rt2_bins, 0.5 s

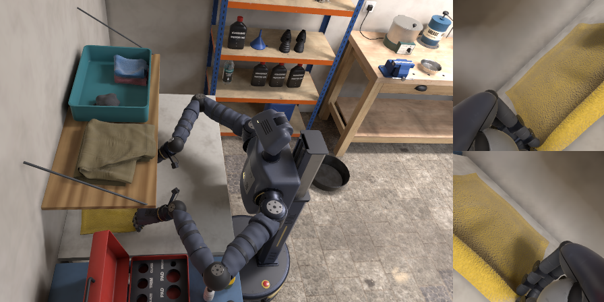R 577 -123 846, 24 4 -97, 95 19 24, 0, tips 16 40 125, 21 55 126, 4 54 126, -12 48 122, -28 49 109. L 576 133 844, 24 -4 -97, -95 19 -24, 0, tips 12 -39 124, 18 -52 126, 4 -49 124, -12 -47 122, -28 -49 109. Base. Camera 481 949 2204, -17 -66 -73, -99 11 13

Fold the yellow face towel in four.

0 122 128 130 128 124 128 255 128 128 128 128 128 128 128 128 128 128 128 128 128 128 128 121 128 130 129 125 129 254 128 128 128 128 128 128 128 128 128 128 128 128 128 128 128 128 128 128
